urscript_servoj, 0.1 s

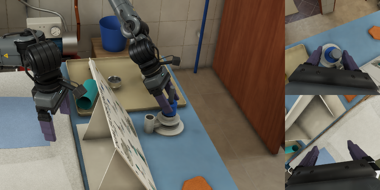R joints 15 -1 -35 91 58 -103 136, 463 -62 240, 6 13 -99, 37 -92 -10, 94. L joints 19 43 -50 73 -11 -37 -101, 548 387 97, 56 15 -82, 27 -96 0, 66. Torso joints 686. Base. Camera 1155 -758 1030, -44 69 -58, 81 58 8
servoj([0.2562, -0.0261, -0.6041, 1.5965, 1.0173, -1.8061, 2.3775]) # right
rq_move(0) # right
servoj([0.3364, 0.7426, -0.8715, 1.2682, -0.1833, -0.6418, -1.7683]) # left
rq_move(77) # left
set_torso([0.686])
set_base([0.000, 0.000, 0.0000])

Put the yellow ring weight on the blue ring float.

servoj([0.3302, 0.7780, -0.8502, 1.3370, -0.2219, -0.6743, -1.7440]) # left
